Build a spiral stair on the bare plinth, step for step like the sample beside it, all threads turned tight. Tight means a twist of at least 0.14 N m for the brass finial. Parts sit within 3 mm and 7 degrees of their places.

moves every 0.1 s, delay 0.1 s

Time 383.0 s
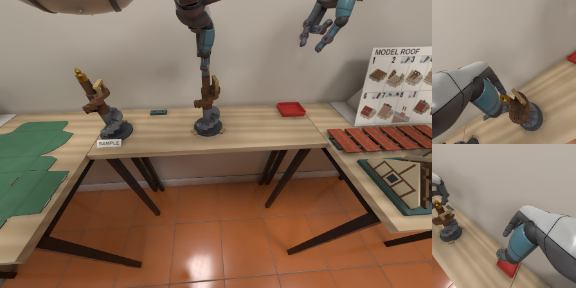C548 R573529386473596489461499592022t521528653i523588655m509554593e651519276 L489545375498600503482503402008t521463653i524422654m509446582e378496298

L500500501499542498500
L500501501500541498500m500499499e487529500
L500501501500540498500
L501501501499540498500
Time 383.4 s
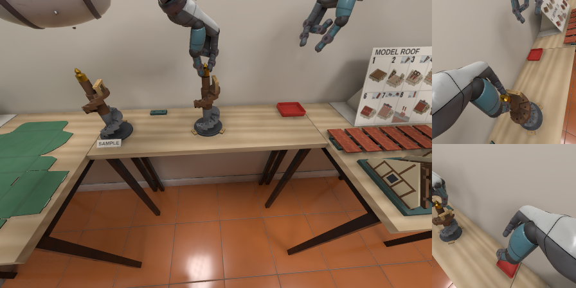C548 R573529386473596489461499592022t521528653i523588655m509554593e651519276 L489545374500600503429502430009t521463653i524422654m509445579e373508298

L501501501498540499500e509528515
L501501501499542499500
L502501500499544499500e526523523
L502501500499546500500
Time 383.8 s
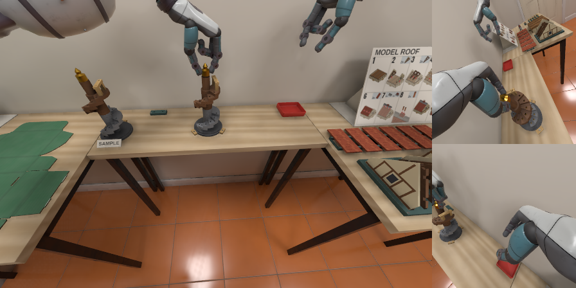C548 R573530386473596489461499592022t521528653i523588655m509554593e651519276 L489545374503600502402503482009t521462653i524422654m509445579e379519305

L502501500499547500500
L502501500498541500500e542507525
L502501500498531501500
L502500499499518501500
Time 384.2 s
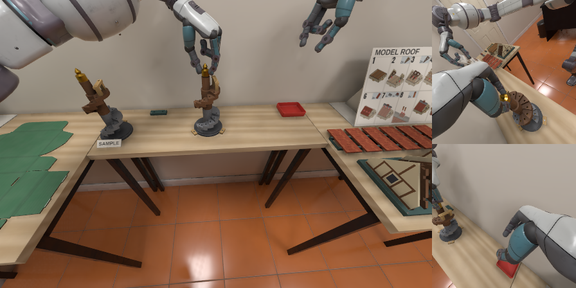C548 R573530386473596489461500592022t521528653i523588655m509554593e651519276 L489545374504600499409503542009t521462653i524422654m509445579e394523314

hold
hold
hold
Lt502489497i501509498
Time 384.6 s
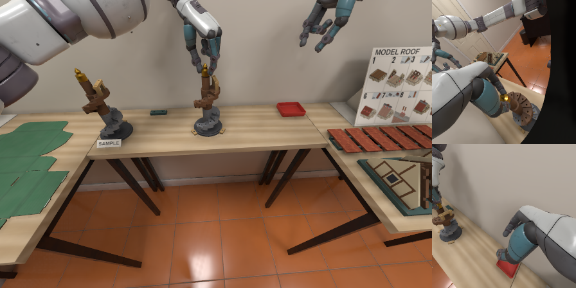C548 R573530386473596489461499592022t521528653i523588655m509554593e651519276 L489545374503600499414503551009t521463653i524422654m509445579e396523315

L501500500500499500500t501495499i501504499
L500501500500498500500t500501500i500499500
L500501500500497500500
L501501500500491500500t500501500i500499500
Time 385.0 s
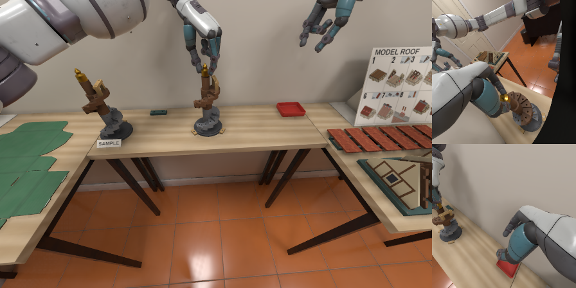C548 R573530386473596489461499592022t521528653i523588655m509554593e651519276 L489545374503600499412503548011t521464653i524421654m509445579e395523315

L501500500500482500500e482497491
L500500500500469500500t500502500i499498500
L499499499500459500500t500503500i499497500e462489477
L499499499501455499500i499498500
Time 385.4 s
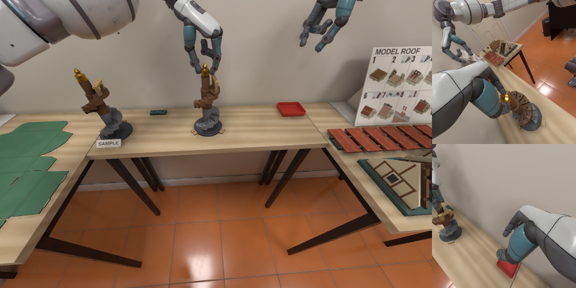C548 R573529386472595489461499592022t521528653i523588655m509554593e651519276 L489545374501600499400501509014t521467653i523419654m509445579e384520309

L500498499502454499500t500503500i500498500m500501503e465479473
L500500500501456499500i500498500m500500507
L500499500501459499500i500497501m500502509e481472479
L500500500501461499500i499497501m499501509
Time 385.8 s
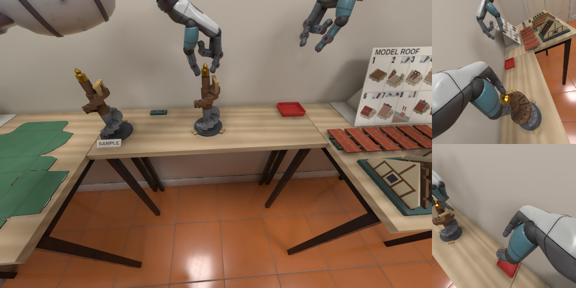C548 R573529386473595489461499592022t521528653i523588655m509554593e651519276 L489545375501600500415501448018t521469653i523416654m509446585e374510300

L500499500502461499500m499500507
L500500499502461500500m500500503
L500500499501460500500m500499502e510489504
L500500500501458500500e517503514
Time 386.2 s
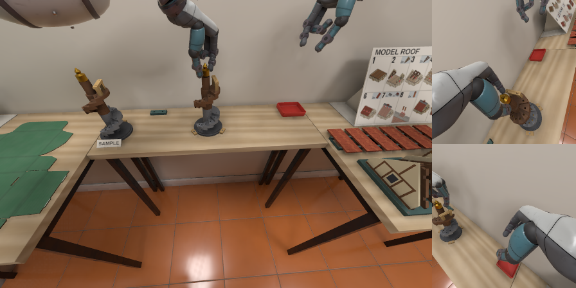C548 R573529386473596489461499592022t521528653i523588655m509554593e651519276 L489545375501600502456502410019t521470653i522414655m509446591e374502298

L500501501501455501500t501501500m500499502
L500500501501453501500
L501499500501452502500e542475518
L501499499500452502500e549470517
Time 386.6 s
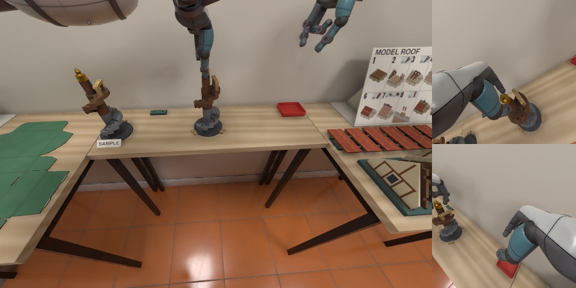C548 R573530386473596489461500592022t521528653i523588655m509554593e651519276 L488546375501600503522502402020t521470653i522414655m509446593e387498304

L501499499500452502500e552472516
L500500500500452502500
L500500500500459503500e546480511
L500499500499470503500e539477505
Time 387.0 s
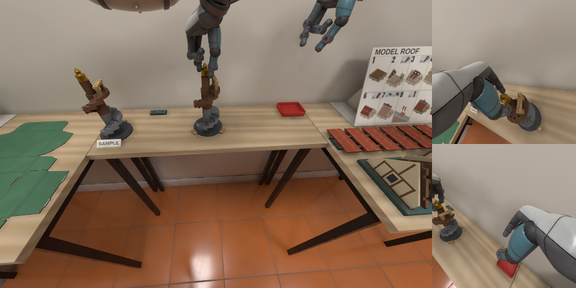C548 R573529386473596489461500592022t521528653i523588655m509554593e651519275 L488546374499600502577502436020t522471653i522414655m509445593e405489310

L500498499500483502500
L500499499500493501500
hold
hold
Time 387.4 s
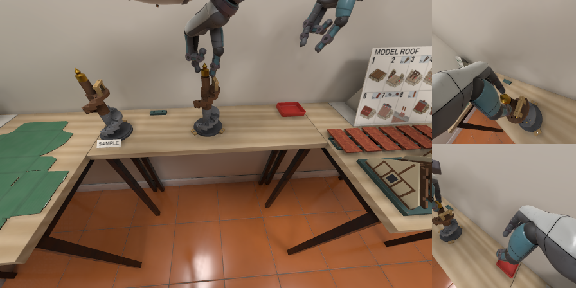C548 R573529386473596489461499592022t521528653i523588655m509554593e651519276 L488545374497600502586503449020t522471653i522414655m509445593e411486311

L501500500t500499500i500501500
L501499500500501501500t500496500i501505500
L501499500t500492500i501508500
L500500500500501500500t500490500i501505500
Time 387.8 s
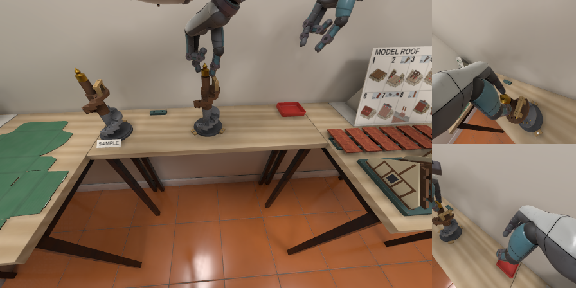C548 R573529386473596489461499592022t521528653i523588655m509554593e651519276 L488545374496600502586504448014t522467653i523418655m509445593e411485311

Lt500496500i501505500
L500500500500502500500t500500499
L500500500500509500500t500495498i501508498m500500497
L500501500500518500500t501488497i502513496m500501496e483498493
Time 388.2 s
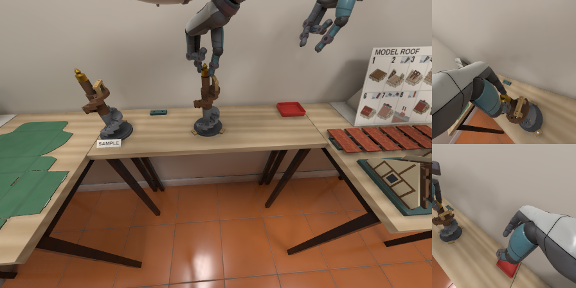C548 R573530386473596489461499592022t521528653i523588655m509554593e651519276 L489545374496600502582504443010t522464653i524421655m509445593e410486310

L499501500500531500500t501486496i502515495
L499500500499542499500t501486497m500500496e456506484
L499500500499547499500i502514496m500500496
L499500500500548499500m500500496e451518482
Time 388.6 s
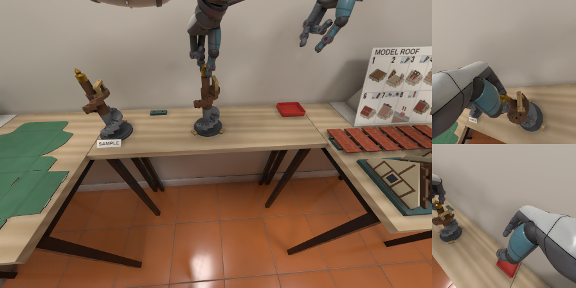C548 R573530386473596489461499592022t521528653i523588655m509554593e651519276 L489545375497600502541503409008t522463653i524423655m509446587e395488305

L500500500500548498500m500500496
L500500501500548498500e455528483
L499500501500546498500m500500496
L500500500500544498500e472527490
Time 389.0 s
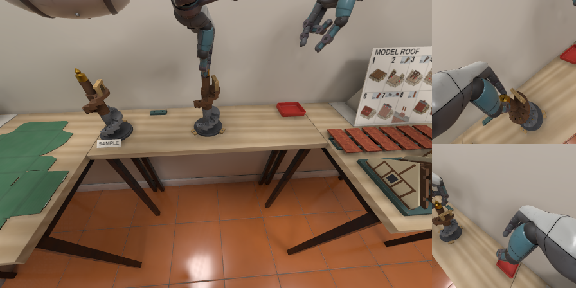C548 R573529386473596489461499592022t521528653i523588655m509554593e652519276 L489545375499600503473503404008t521463653i524423655m509446583e378498299

L500501501499542498500t502486496m500500497
L500501501499541498500
L500500501499540498500m500499498e494529504
L501500501499540498500
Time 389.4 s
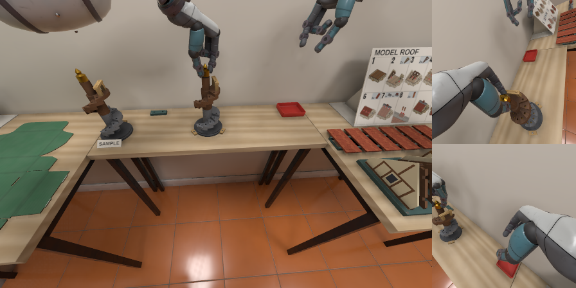C548 R573530386473596489461499592022t521528653i523588655m509554593e652519276 L489545375501600503423503436008t522463653i524423655m509445580e373509298

L501500500499540499500
L501500500499542499500e518526519
L501501500499545500500
L501501500498547500500e536516526
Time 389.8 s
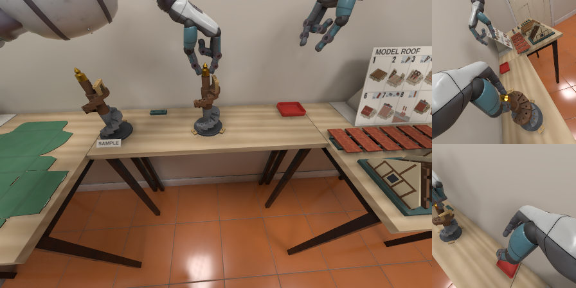C548 R573529386473596489461499592022t521528653i523588655m509554593e651518276 L489545374503600502400503492009t522463653i524423655m509445579e379519305

L501500500498547500500
L502500500498539500500
L502501500499529501500
L501500499499517501500
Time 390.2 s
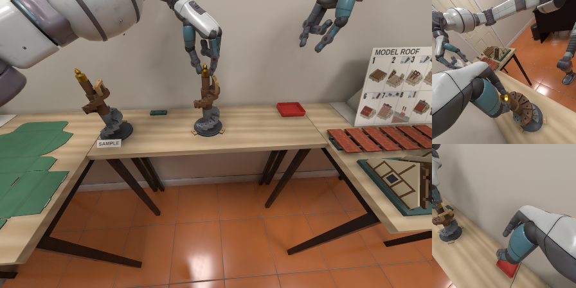C548 R573530386473596489461500592022t521528653i523588655m509554593e651519276 L489545374504600500411503546009t522463653i524423655m509445579e394524314

L501500499
hold
hold
L501500500500499501500t501492498i501508498e500497500
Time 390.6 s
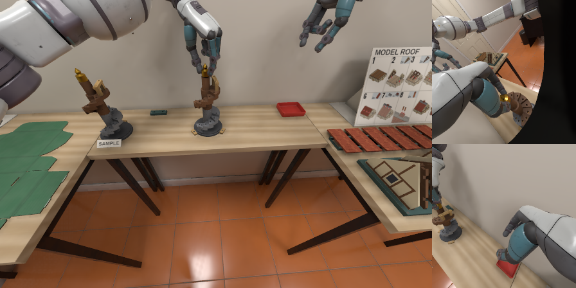C548 R573530386473596489461499592022t521528653i523588655m509554593e651519276 L489545374503600499414503551009t522464653i524423655m509445579e396524315

L500500500499498501500t500499500i500501500e500496500
L500501500t500501500i500499500e499497499
L500501500500497500500
L500501500500491500500t500500499i500499500
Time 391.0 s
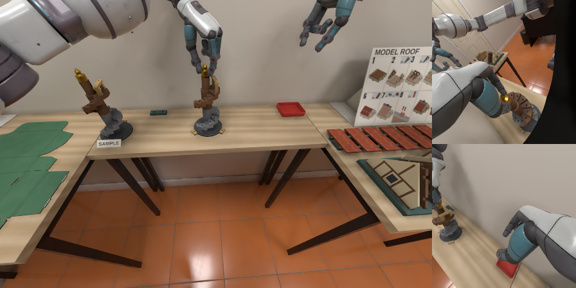C548 R573530386473596489461499592022t521528653i523588655m509554593e651519276 L489545374502600498413503548012t522466653i524422655m509445579e395523315

L500499501500482500500t500501500i500499500
L499499501501469500500t500504500i499496500e470496484
L499499500501459500500t500506500i499493500m500501506e460491476
L499499499501454499500t500504500m500502509
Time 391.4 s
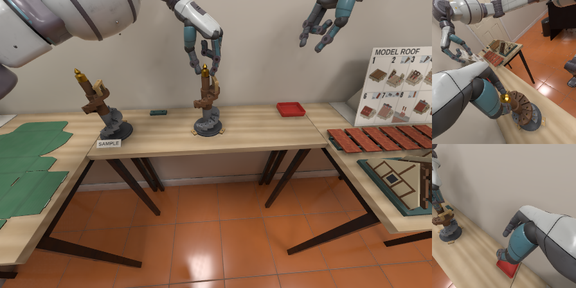C548 R573530386472595489461499592022t521528653i523588655m509554593e651519276 L489545375501600499400501509017t522469653i523418655m509445580e385521309

Re500502500 L499500499501454499500t500501500i499496500m500502509e465480473
L500499500502456499500m500500507
L500499499502459499500m500498504
L500500499502461499500m500499503e489472484
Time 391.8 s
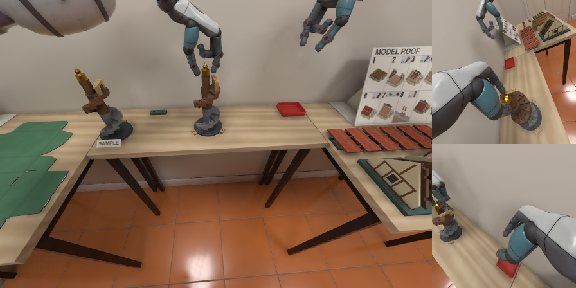C548 R573529386473595489461499592022t521528653i523588655m509554593e651519276 L489545375501600501415501448020t522471653i522414655m509446590e374511300

L499500500501461499500m500499502
L500499500501461499500
L500500500501460500500e510492505
L500500500501458501500e517503514
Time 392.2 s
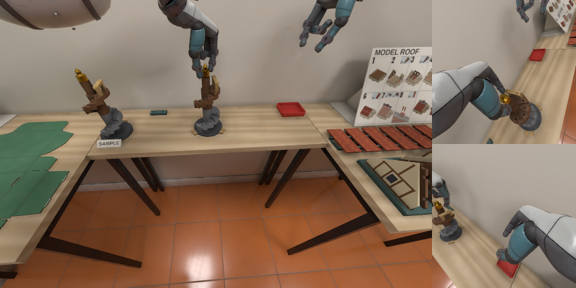C548 R573529386473596489461499592022t521528653i523588655m509554593e651519276 L489545375501600502456502410020t522470653i522414655m509445592e374503298

L500501501501455501500
L500500501501453501500
L500499500501452502500e543477519
L501499499501452502500e548471517
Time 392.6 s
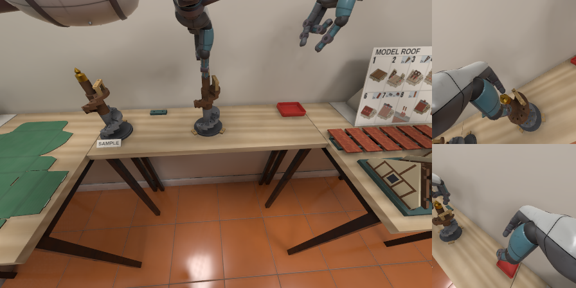C548 R573529386473596489461500592022t521528653i523588655m509554593e651519276 L488546375501600502522502402020t522470653i522414655m509445592e387499305

L501499499500452502500e551472516
L500500500500452502500e553476515
L500500500500459503500e547475509
L500499500500469503500e538476504
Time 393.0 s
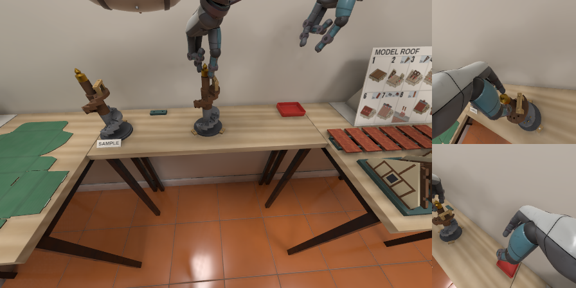C548 R573529386473596489461500592022t521528653i523588655m509554593e651519276 L488546374499600502577502436020t522470653i522414655m509445592e406488310

L499498499500482502500e524483501
hold
hold
hold
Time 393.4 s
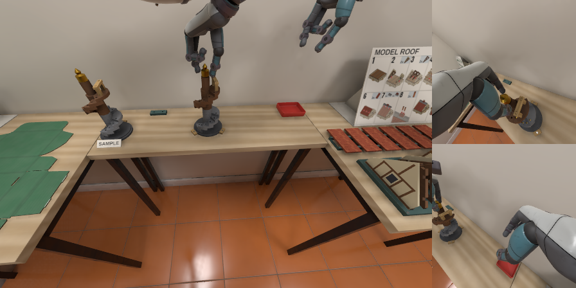C548 R573530386473596489461499592022t521528653i523588655m509554593e651519276 L488545374497600502586503449020t522470653i522414655m509445592e411484310

Li500502500
L501500500499501501500t500496500i501505500
Lt500493500i501506500
L500500500499501500500t500490500i501506500
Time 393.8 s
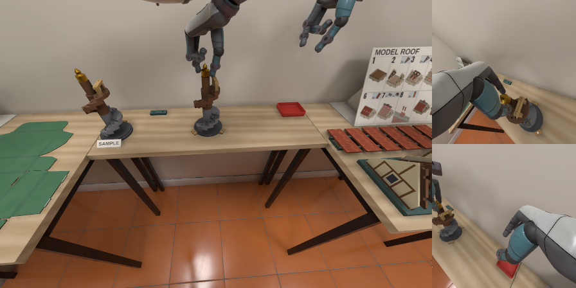C548 R573530386473596489461499592022t521528653i523588655m509554593e651519276 L488545374496600501585504448015t522467653i523418655m509445592e412484310

L499500500t500497500i501505500
L499500500500502500500t500501500i500501500
L499500500500509500500t500496498i500506498m500500499
L500500500500518500500t500489497i501511497m500501496
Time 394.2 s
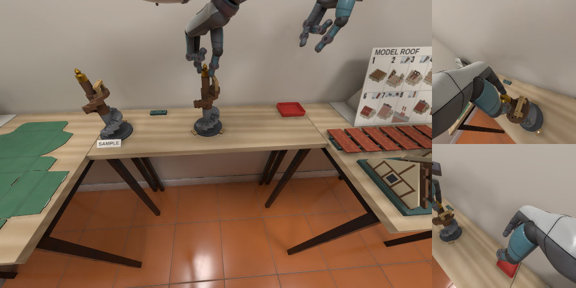C548 R573530386473596489461499592022t521528653i523588655m509554593e651519276 L488545374496600501582504443011t522465653i523422655m509445592e410484309

L500500500500531499500t501485496i502513496e468501488
L500500501500542499500m500500496
L499499500500547499500t501485496i502513496m500500496e450512482
L499500500500548498500m500500496
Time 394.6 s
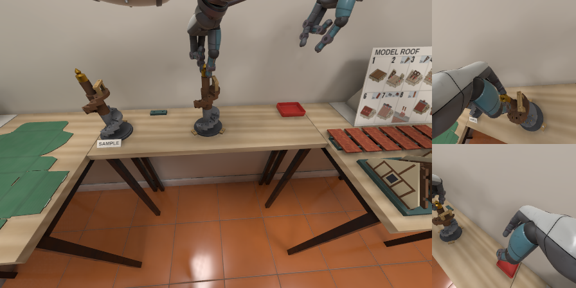C548 R573530386473596489461499592022t521528653i523588655m509554593e651519276 L488546375497600502541503409009t522464653i524423654m509446587e395487304

L500500501500548498500m500500496e451524482
L500500500500548498500m500500496e457525483
L500499500500546498500
L500500501500543498500m500500496
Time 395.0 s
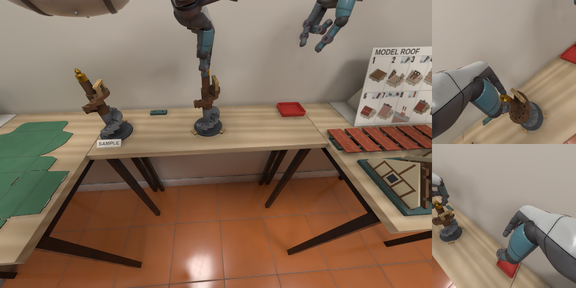C548 R573529386473596489461499592022t521528653i523588655m509554593e651519276 L489545375498600503474502404009t522463653i523423654m509446582e378496298

L500500501500541498500e479526494
L501500500499539498500
L501500501499539498500m500498499
L501500501499539498500
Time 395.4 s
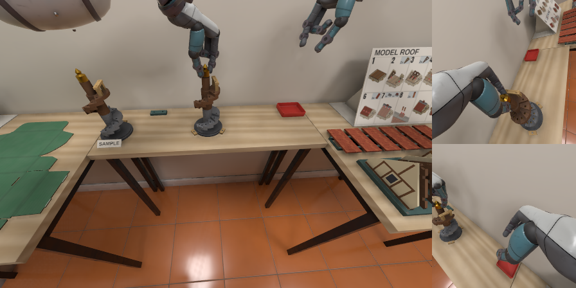C548 R573530386473596489461499592022t521528653i523588655m509554593e651519276 L489546375501600503425502434009t521463653i524423654m509445579e373508298

L500500500499540499500e508528514
L501500500499542499500
L501500500498544499500
L501500500498546500500e534520526
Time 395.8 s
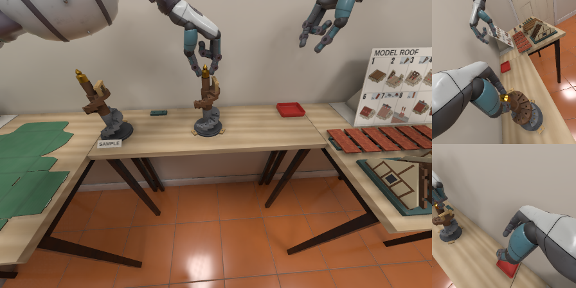C548 R573530386473596489461499592022t521528653i523588655m509554593e651519276 L489546375503600502401503489010t522463653i523422654m509444579e378520305

L502500500499547500500
L502500500499541500500e540507524
L501500500499532501500
L501499499499519501500
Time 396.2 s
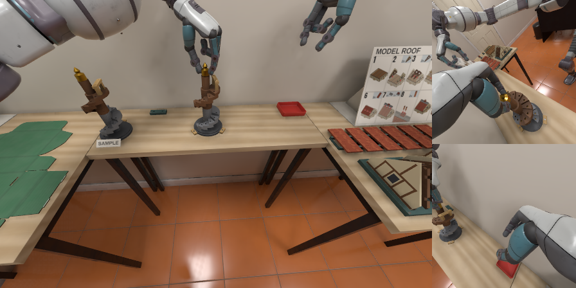C548 R573529386473596489461500592022t521528653i523588655m509554593e651518276 L489545374504600500411503545010t522463653i523422654m509444579e393522314

L501500499499508501500
hold
hold
L501500500499499501500t501488497i502512497
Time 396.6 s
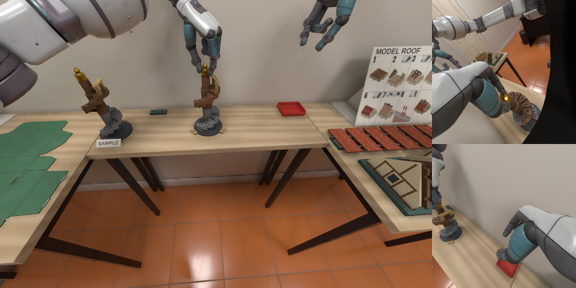C548 R573529386473596489461499592022t521528653i523588655m509554593e651518276 L489545374503600499414503551010t522463653i524423654m509444579e396523315

L501500500499498501500t501494499i501505499
L500500500t500501500i500499500
L500500500500497500500
L500500500500491500500e490498495
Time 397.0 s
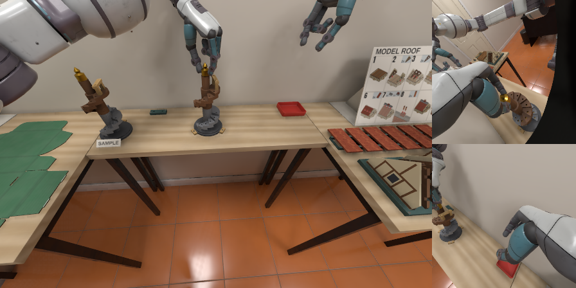C548 R573529386473596489461499592022t521528653i523588655m509554593e651518276 L489545374502600498413503548012t521465653i524421655m509444579e395522315

L500500500500482500500t500500499i500499500
L499500500500469500500t500501500i499498500e468494482
L499500500501459500500t500505500i499494500m500501502
L499499500501454499500t500506501i499494500m500501507e460485473
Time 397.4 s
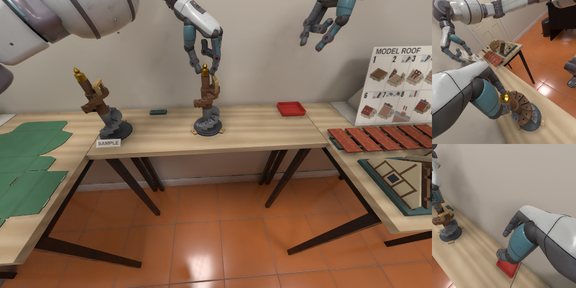C548 R573529386472595489461499592022t521528653i523588655m509554593e651519276 L489545375501600499400501509015t521467653i523419655m509444579e384520308

Re500499500 L500499499501454499500t500503500
L500499499501456499500t500501500m499500507
L500498500502459499500i500499500m499501506
L499501500502461499500m500501506
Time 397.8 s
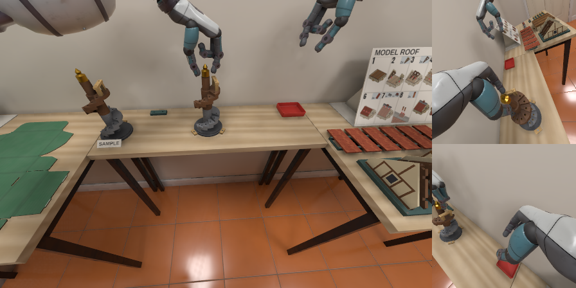C548 R573530386473596489461500592022t521528653i523588655m509554593e651519276 L489546375501600500415501448020t521470653i522414655m508445588e374510300

L499500500502461499500e496472488
L500500500501461500500m500500503
L500500500501460500500e509491504
L500500500501458501500e516505514
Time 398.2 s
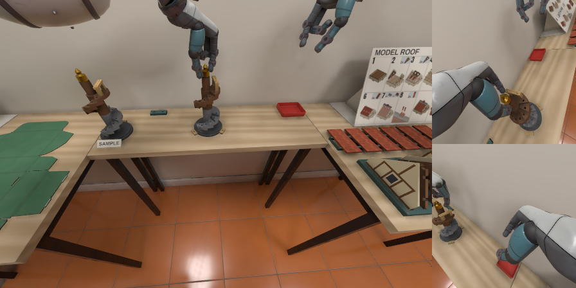C548 R573530386473596489461499592022t521528653i523588655m509554593e651519276 L489545375501600502456502410020t521471653i523414655m509446593e374501298

L500501500501455501500
L500499501501453501500
L500499500501452502500e542476518
L501499499501451502500e547472517
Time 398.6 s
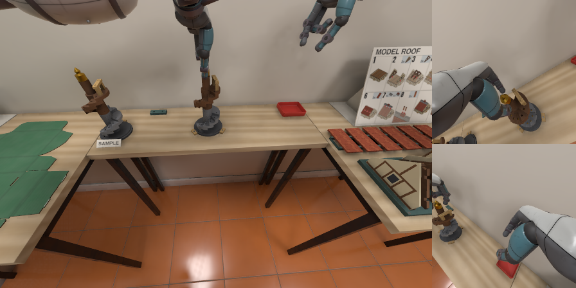C548 R573529386473596489461500592022t521528653i523588655m509554593e651519276 L488545375501600502522502402020t521471653i523414655m509446593e387497304

L501499499501451502500e553473517
L500500500500453502500e551480516
L500500500499460502500e546480511
L500500500499469502500e539480506
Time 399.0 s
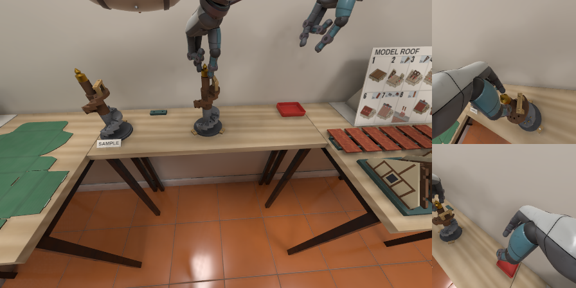C548 R573530386473596489461500592022t521528653i523588655m509554593e651519276 L488546374499600502577502436020t521471653i523414655m509446593e405488310

L500499500500482502500
hold
hold
hold
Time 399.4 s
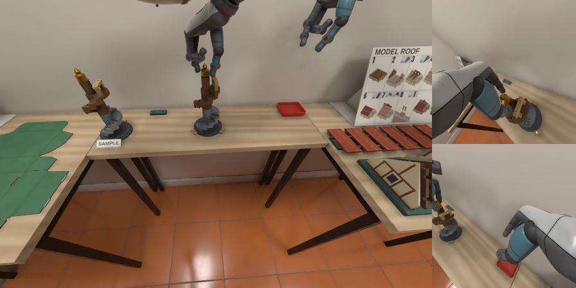C548 R573529386473596489461499592022t521528653i523588655m509554593e651519276 L488545375497600502586503449020t521471653i523414655m509446593e411485310

L500499500500500501500
L501499499t500497500i500504500
L501499499500501501500t500493500i501508500
Lt500490500i501510500
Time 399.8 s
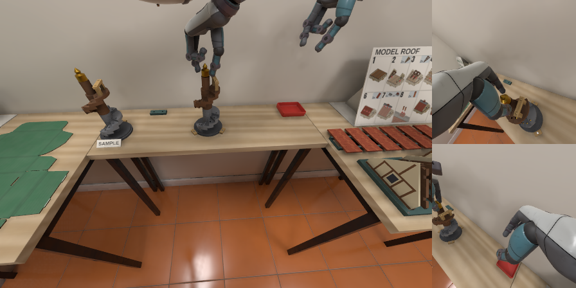C548 R573529386473596489461499592022t521528653i523588655m509554593e651519276 L488545374496600502586504448016t521468653i523417655m509446593e411485310

L500500500500501500500t500499500i500502500
L500500500500502500500t501495499i501505499m500500498
L500500501500509500500t501490497i501510497m500501496
L500500501499518500500t501486496i502513496
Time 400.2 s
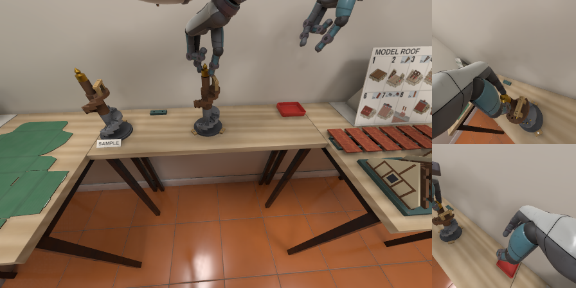C548 R573529386473596489461499592022t521528653i523588655m509554593e651519276 L488545374496600502582504443009t521464653i524422655m509446591e410485310

L499500500499531499500i502511496m500500496e469502489
L499500500500542499500t501486497i502513496m500500496
L499500500500547499500m500500496e451511482
L499500501500548499500m500500496
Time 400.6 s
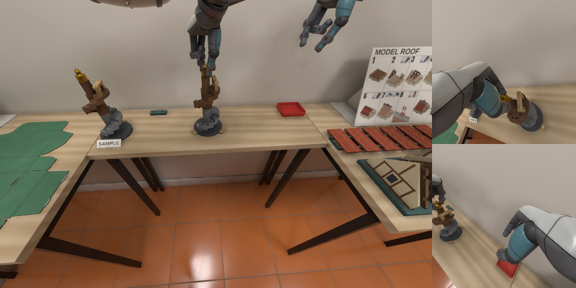C548 R573530386473596489461499592022t521528653i523588655m509554593e651519276 L489545375497600502541503409008t522463653i524423654m509447586e395488305

L499501501500548498500m500500496e452521481
L499501501500547498500
L500501501500546498500m500500497
L500501501499545498500e471529490
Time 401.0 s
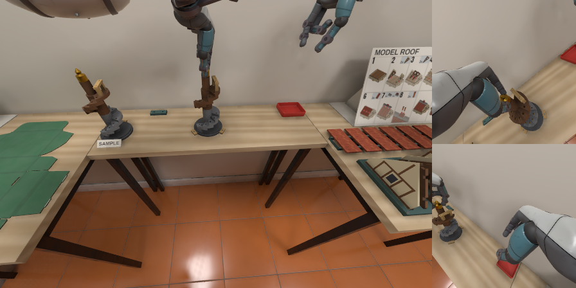C548 R573530386473596489461499592022t521528653i523588655m509554593e651519276 L489545375498600503473503404008t522463653i524423654m509446582e378497299

L500501501499543498500m500499498
L500501501499541498500
L500501501499540498500m500498498
L500501501499540498500e503527510
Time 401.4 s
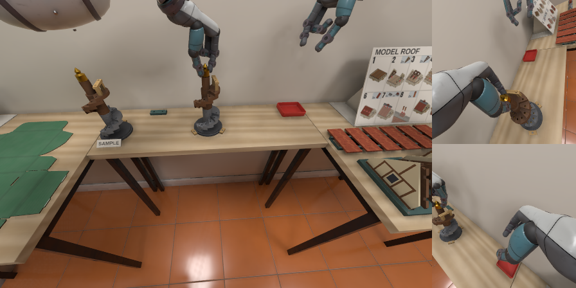C548 R573529386473596489461499592022t521528653i523588655m509554593e651519276 L489545374501600503423502436009t522463653i524423654m509445580e373509298

L501501501499540499500
L501501501499542499500
L501501500498544499500e526525523
Re500500500 L501501500498546500500
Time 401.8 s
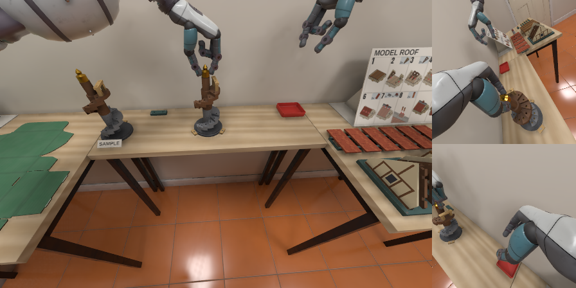C548 R573529386473596489461499592022t521528653i523588655m509554593e651519276 L489545374503600502400503492009t522463653i524423654m509444578e379519305

L502501500499547500500
L502501500499540500500
L501501500498529501500
L501501500499516501500
